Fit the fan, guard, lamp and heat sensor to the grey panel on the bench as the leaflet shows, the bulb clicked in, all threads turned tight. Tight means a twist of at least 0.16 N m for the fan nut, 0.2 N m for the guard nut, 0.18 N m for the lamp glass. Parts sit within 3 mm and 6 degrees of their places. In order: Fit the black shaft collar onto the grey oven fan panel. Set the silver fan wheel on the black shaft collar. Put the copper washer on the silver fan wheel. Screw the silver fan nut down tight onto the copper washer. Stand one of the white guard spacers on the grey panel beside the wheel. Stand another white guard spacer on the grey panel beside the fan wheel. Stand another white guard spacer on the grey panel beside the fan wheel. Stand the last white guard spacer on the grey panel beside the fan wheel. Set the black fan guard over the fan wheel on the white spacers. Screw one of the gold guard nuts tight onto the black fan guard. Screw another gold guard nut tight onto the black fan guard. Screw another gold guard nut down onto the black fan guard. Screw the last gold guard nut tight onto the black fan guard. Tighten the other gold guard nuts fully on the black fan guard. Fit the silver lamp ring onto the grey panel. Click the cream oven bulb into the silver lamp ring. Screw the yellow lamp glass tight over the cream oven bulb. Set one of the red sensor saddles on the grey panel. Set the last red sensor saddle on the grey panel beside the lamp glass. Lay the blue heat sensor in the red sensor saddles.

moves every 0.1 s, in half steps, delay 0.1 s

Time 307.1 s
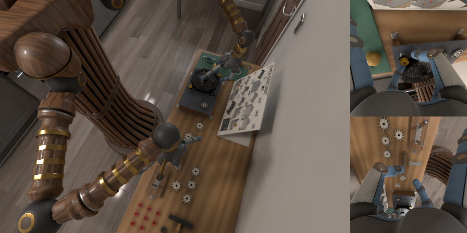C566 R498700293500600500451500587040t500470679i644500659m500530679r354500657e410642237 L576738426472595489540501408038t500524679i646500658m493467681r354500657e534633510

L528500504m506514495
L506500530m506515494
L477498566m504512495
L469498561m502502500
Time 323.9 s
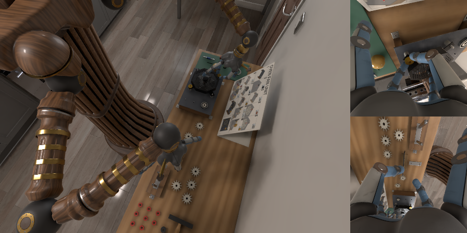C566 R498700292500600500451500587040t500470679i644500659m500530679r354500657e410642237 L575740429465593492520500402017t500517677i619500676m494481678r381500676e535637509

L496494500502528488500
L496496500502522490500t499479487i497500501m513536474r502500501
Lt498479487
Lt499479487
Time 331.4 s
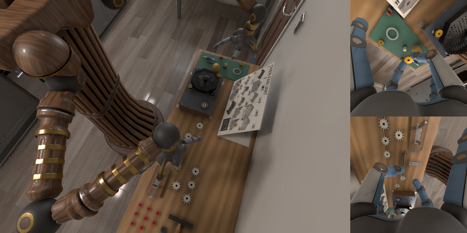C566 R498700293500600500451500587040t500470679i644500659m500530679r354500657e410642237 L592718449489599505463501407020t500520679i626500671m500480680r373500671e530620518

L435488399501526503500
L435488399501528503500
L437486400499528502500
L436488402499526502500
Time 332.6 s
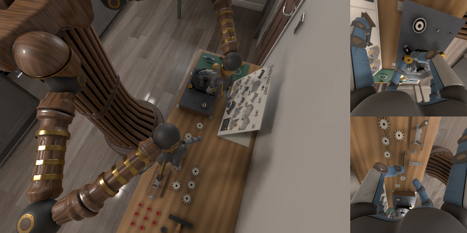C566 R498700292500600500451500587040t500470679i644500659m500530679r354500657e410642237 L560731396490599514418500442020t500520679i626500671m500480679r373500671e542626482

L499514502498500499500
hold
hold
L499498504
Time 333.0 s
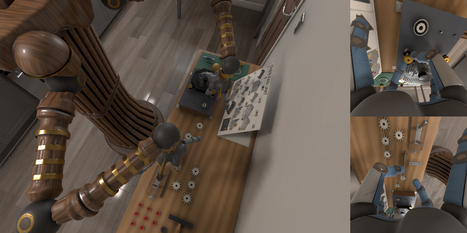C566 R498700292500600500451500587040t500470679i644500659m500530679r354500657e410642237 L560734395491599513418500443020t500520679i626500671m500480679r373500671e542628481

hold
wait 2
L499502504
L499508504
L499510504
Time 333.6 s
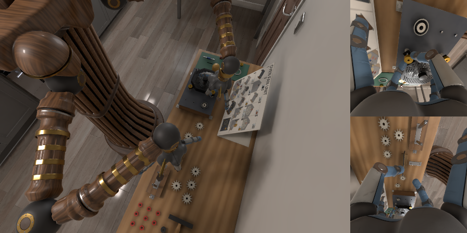C566 R498700292500600500451500587040t500470679i644500659m500530679r354500657e410642237 L560735396491599513418500443020t500520679i626500671m500480679r373500671e542628482

L499510504
L499510502
L499510502t500495497m499507496
L499508504
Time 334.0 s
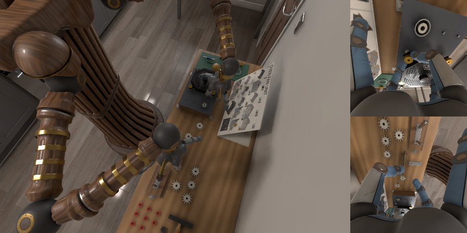C566 R498700292500600500451500587040t500470679i644500659m500530679r354500657e410642237 L560737396491599513418500443020t500520679i626500671m500481679r373500671e542630481

L499504504
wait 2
Lt500496499m500504499
Lt500499500m500501500
Lt500501500m500499500
Lt500502499m500499499
Lt500502499m500498499
Lt500502500m500497500
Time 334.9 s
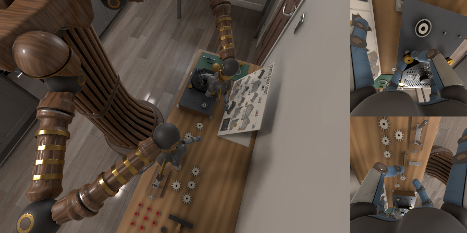C566 R498700292500600500451500587040t500470679i644500659m500530679r354500657e410642237 L560738396491599513418500443022t500522679i626500671m500480679r373500671e542630481

Lt500503500m500496500
hold
L491498501500502500500t500501500i507500496r494500496
L476498502504510501500i512500492r488500492
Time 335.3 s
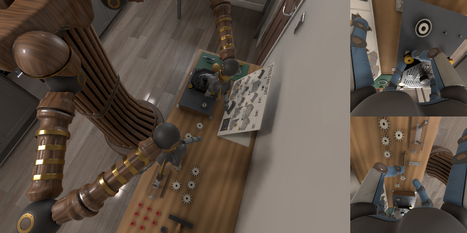C566 R498700292500600500451500587040t500470679i644500659m500530679r354500657e410642237 L560738396491599513418500443029t500525679i626500671m500477678r373500671e542630481

L467498503505516504500i515500490r485500490
L478498496505518504500i511500492
L492500488507518505500i507500495r494500495
L500500477507518505500m499508498
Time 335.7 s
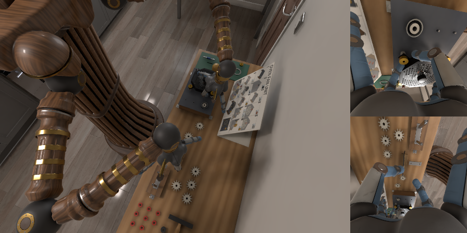C566 R498700292500600500451500587040t500470679i644500659m500530679r354500657e410642237 L556738396491598517413500451036t500525679i640500662m501469681r358500661e542629479

L503500469505514504500m501510497r499500499
L501500468502508501500m504512496
L508500478m505515494
L543500505m505516493
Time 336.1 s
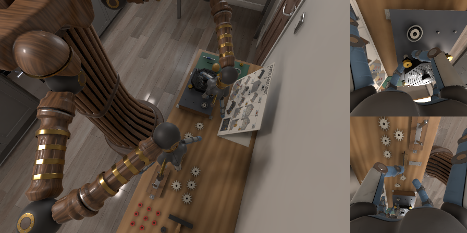C566 R498700292500600500451500587040t500470679i644500659m500530679r354500657e410642237 L558738390491597522408500460036t500525679i643500660m498469681r356500660e543630469

L564498528m503511495
L541498532i501500499m501499501r499500499
L506500524i502500498m499494503
L485498522r498500498
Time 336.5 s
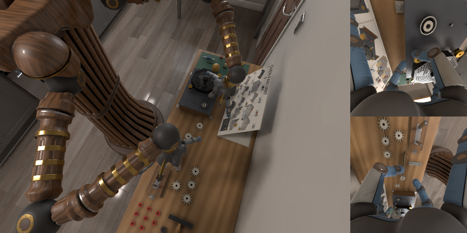C566 R498700292500600500451500587040t500470679i644500659m500530679r354500657e410642237 L567738393490597522408499460024t500526679i643500660m502482676r356500660e543631471

L478500530
L479500539t500497499r499500499
L480500535t500494498
L462502509t500491496
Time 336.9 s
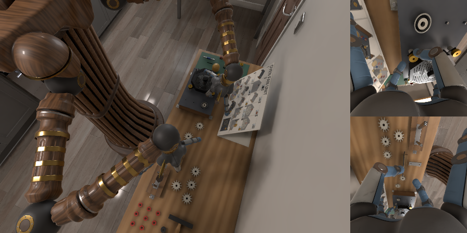C566 R498700292500600500451500587040t500470679i644500659m500530679r354500657e410642237 L562738397490597521408500460036t500531681i645500658m500476679r355500658e543629477

L450502486t500491496
L466500477t500496498
L491498479t500499500
L500498477t500502501
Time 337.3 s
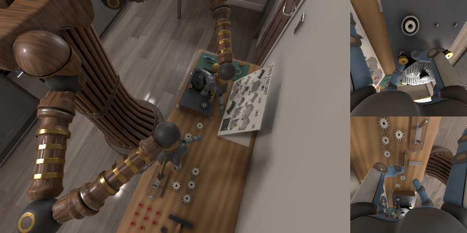C566 R498700293500600500451500587040t500470679i644500659m500530679r354500657e411642237 L556738396491597522408501460031t500522677i645500658m499472680r355500658e543629476

L502498471t500503501m505507497
L501500468m506510496
L510500478m506513495
L543498505m505514494
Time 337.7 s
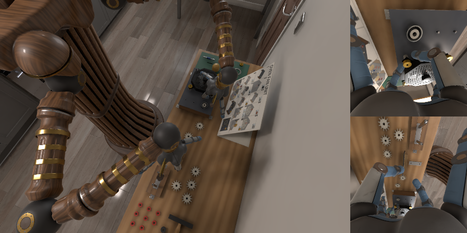C566 R498700293500600500451500587040t500470679i644500659m500530679r354500657e410642237 L558738390491597522408500460036t500524678i645500658m499469681r355500658e543631469

L564498528m503508497
L539498532m500499500
L505500526m498496502
L485498522
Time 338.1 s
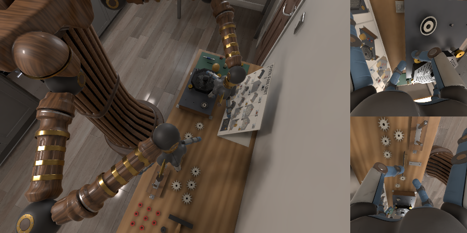C566 R498700292500600500451500587040t500470679i644500659m500530679r354500657e410642237 L567738393490597521408499460027t500525679i645500658m502479677r355500658e543631472

L478498530t500499500
L479500539
L480502535t500495499
L462502511t500491497
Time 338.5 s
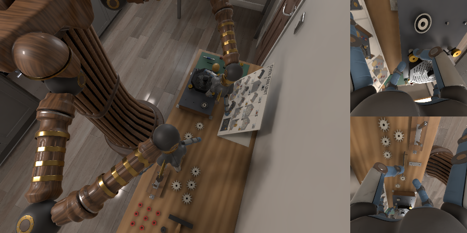C566 R498700292500600500451500587040t500470679i644500659m500530679r354500657e410642237 L562738397491597521408500460036t500531681i645500658m500476679r355500658e543630477

L450500486t500491497
L466500477
L491498479t500499500
L500498477t500502501
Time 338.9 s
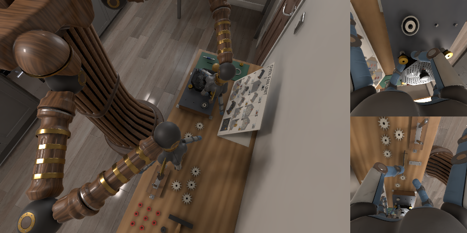C566 R498700293500600500451500587040t500470679i644500659m500530679r354500657e410642237 L556738396491597522408501460031t500522678i645500658m497471680r355500658e543629475

L501500475t500503501m505507498
L500500483m506510496
Lm506513495
Lm507515494
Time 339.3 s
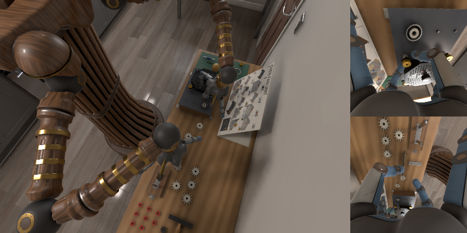C566 R498700293500600500451500587040t500470679i644500659m500530679r354500657e410642237 L557738392491597522408500460038t500524679i645500658m497466682r355500658e543630471

Lm505516494
Lm503516494
L494498498m500515494
L496498488m498513494
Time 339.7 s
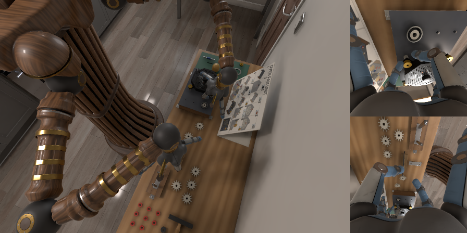C566 R498700292500600500451500587040t500470679i644500659m500530679r354500657e410642237 L557738391491597522408500461032t500525679i645500658m505473680r355500658e543630471

L512500490
L551500513m496504498
L565498531m496494503r499500500
L536498530m497491504
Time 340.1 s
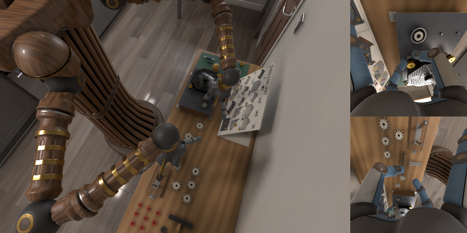C566 R498700292500600500451500587040t500470679i644500659m500530679r354500657e410642237 L562738390491597522408500461020t500525679i645500658m503485674r355500658e543631469

L501498522m498491504
L483498523
L479500533r499500499
L481500540r498500498
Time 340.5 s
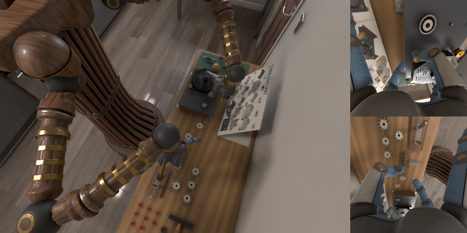C566 R498700292500600500451500587040t500470679i644500659m500530679r354500657e410642237 L566738393491597521408500460030t500526679i645500658m500476678r355500659e543631473

L479500535t500495498
L459502508t500491496
L450502486t500491496
L468500477t500497499
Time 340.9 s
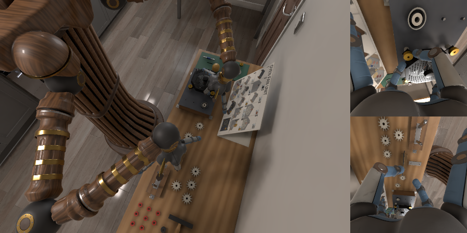C566 R498700293500600500451500587040t500470679i644500659m500530679r354500657e411642237 L558738398491597521408500460029t500524678i645500658m500475679r356500659e543629476

L492498480
L501498475t500502501
L502498471t500502501m505507498
L500498470m506510496
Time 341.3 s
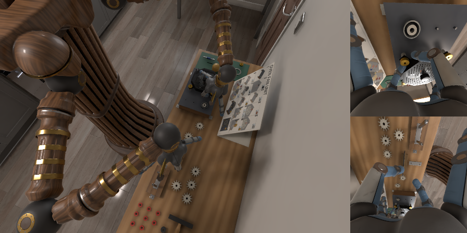C566 R498700293500600500451500587040t500470679i644500659m500530679r354500657e410642237 L557738393491597522408501460037t500523678i645500658m493467682r356500659e543630471

L513500481m507514495
L546500509m506515494
L562498529m503507497
L538498531m500499500
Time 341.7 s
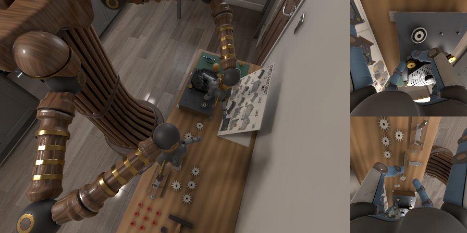C566 R498700292500600500451500587040t500470679i644500659m500530679r354500657e410642237 L564738391491597522408500460026t500524679i645500658m502479677r356500659e543631470

L504498525m498496502
L485498524m498496502
L477500532
L478500541
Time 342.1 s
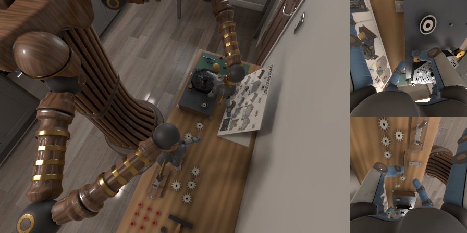C566 R498700292500600500451500587040t500470679i644500659m500530679r354500657e410642237 L566738393491597520408500460029t500526679i645500658m501477678r356500659e543631472

L479500535t500495498
L460502509t500491496
L451502484t500492496
L468500477
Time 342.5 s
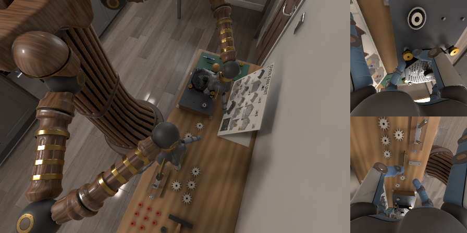C566 R498700293500600500451500587040t500470679i644500659m500530679r354500657e411642237 L558738398491597521408500460028t500524678i645500658m501476679r356500659e543629476

L491498479t500499500m499500500
L501498475t500502501m501504498
L502500471m505507497
L501500468t500502501m505510496
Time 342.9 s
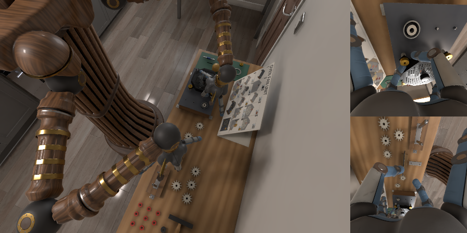C566 R498700293500600500451500587040t500470679i644500659m500530679r354500657e410642237 L557738393491597522408501460037t500523678i645500658m493467682r356500659e543630471

L512500479m506514495
L548498509m505514495
L563498530
L536498530m501499500
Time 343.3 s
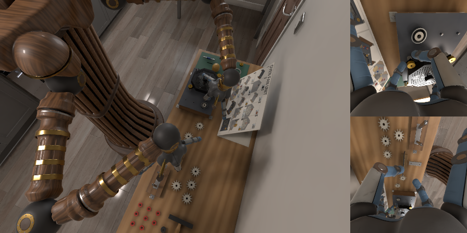C566 R498700292500600500451500587040t500470679i644500659m500530679r354500657e410642237 L564738391491597522408500460026t500524679i645500658m501479677r356500659e543631470

L502498524m498496501
L485498524m498496502
L481500529
L486500527
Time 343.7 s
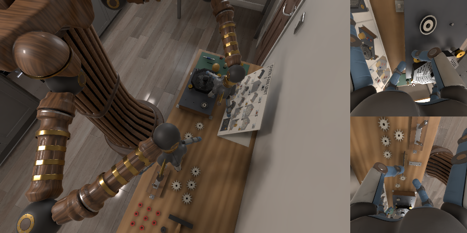C566 R498700292500600500451500587040t500470679i644500659m500530679r354500657e410642237 L565738394490597521408500460032t500528680i645500658m500476678r356500659e543630474

L497500520t500495498
Lt500492497
Lt500490496
Lt500488495
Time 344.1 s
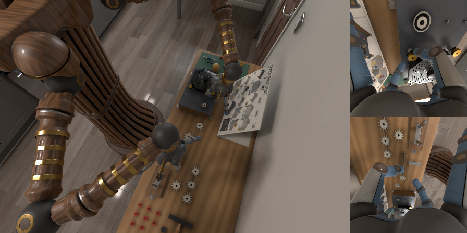C566 R498700293500600500451500587040t500470679i644500659m500530679r354500657e411642237 L563738396490597521408499460038t500533682i645500658m500475679r356500659e543630475

L504502512t500486495
L501502522t500485494
L487500523t500484494
L462500505t500483493
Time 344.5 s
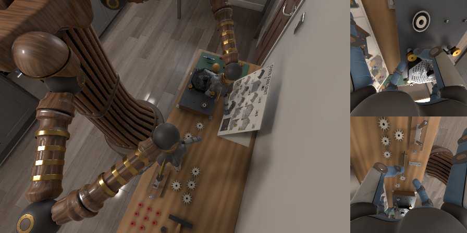C566 R498700292500600500451500587040t500470679i644500659m500530679r354500657e410642237 L562738397490597521408499460036t500531681i645500658m500475679r356500659e543630477

L452500486t500485493
L469498480t500494497
L492498480t500506503
L499500474t500510505
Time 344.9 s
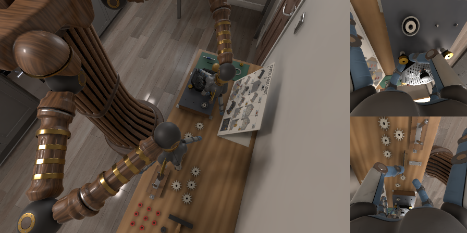C566 R498700293500600500451500587040t500470679i644500659m500530679r354500657e411642237 L556738396491597522408501460024t500515674i645500658m497471681r356500659e543629474

L501500468t500509504m505507497
L501498468m506510496
L512498479m507514494
L546498509m505514494
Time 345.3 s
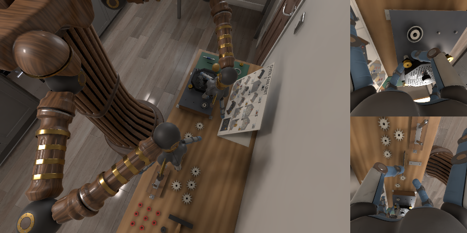C566 R498700292500600500451500587040t500470679i644500659m500530679r354500657e410642237 L558739390491597522408500460035t500524679i645500658m499470681r356500659e543631469

L563498530m502506497
L538500531m500498501
L502500524m498496502
L483498523m498496502
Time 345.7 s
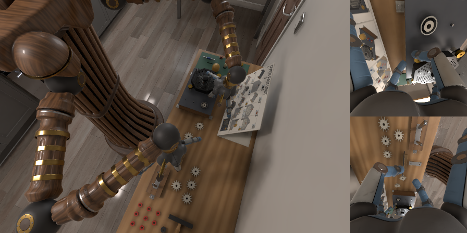C566 R498700292500600500451500587040t500470679i644500659m500530679r354500657e410642237 L567739393490597521408499460027t500525679i645500658m502479677r356500659e543631471

L477500532
L481500540
L479500533t500494498
L460502509t500491496
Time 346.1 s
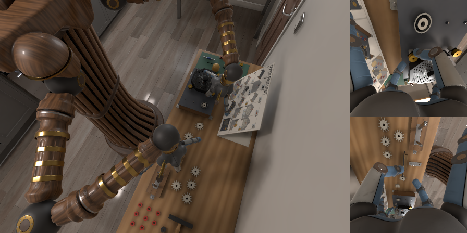C566 R498700292500600500451500587040t500470679i644500659m500530679r354500657e410642237 L562738397491597521408500460036t500532682i645500658m500476678r356500659e543630477

L451502484t500491496
L468500477t500497499
L491498479t500500501
L501498475t500502501
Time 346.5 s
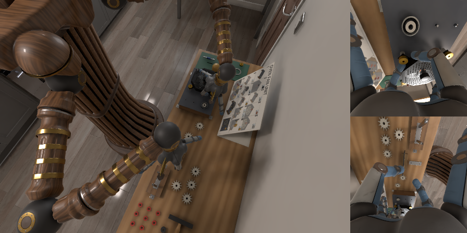C566 R498700293500600500451500587040t500470679i644500659m500530679r354500657e411642237 L556739396491597522408501460031t500522678i645500658m498472680r356500659e543629475

L502500471t500502501m505507498
L501500468m506510497
L511500481t500501500m506513495
L546498509m505514495
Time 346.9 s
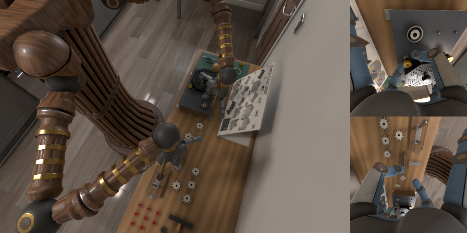C566 R498700293500600500451500587040t500470679i644500659m500530679r354500657e410642237 L557739390491597522408500460037t500524679i645500658m498467682r356500659e543630470

L563498530m503507497
L538498531m500499500
L502498524m498496501
L483498523
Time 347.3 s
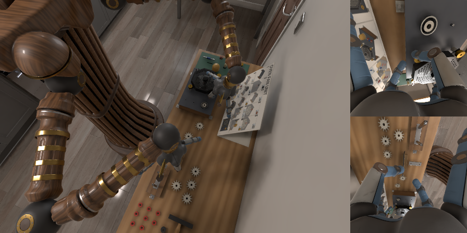C566 R498700292500600500451500587040t500470679i644500659m500530679r354500657e410642237 L567739393490597521408499460027t500526679i645500658m502479677r356500659e543631471

L477500532m499498501
L480500542
L479500533t500495498
L461502507t500491497
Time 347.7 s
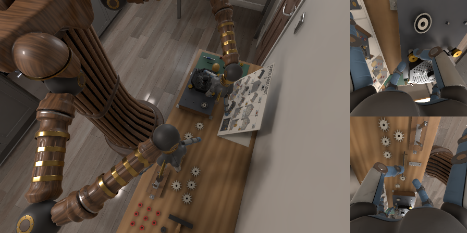C566 R498700292500600500451500587040t500470679i644500659m500530679r354500657e410642237 L563738396490597521408500460037t500532681i645500658m500476679r356500659e543630476

L451502484t500491497
L468500477t500497499
L491498479
L501498475t500502501
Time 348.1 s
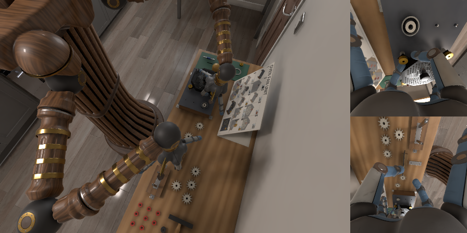C566 R498700293500600500451500587040t500470679i644500659m500530679r354500657e410642237 L556739396491597522408501460032t500522678i645500658m497471680r356500659e543629474

L503498475t500502501m505507498
L500500483t500502501m506510497
Lm506513495
Lm506515494
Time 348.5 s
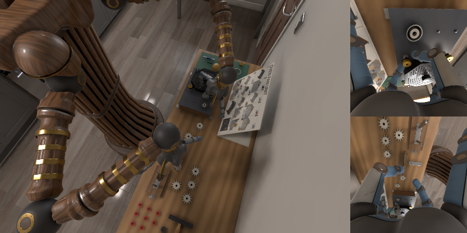C566 R498700293500600500451500587040t500470679i644500659m500530679r354500657e410642237 L557739392491597522408500460038t500524679i645500658m497467682r356500659e543630471

L493498502m506516493
Lm503516493
L494498498m500515493
L496498488m499516493
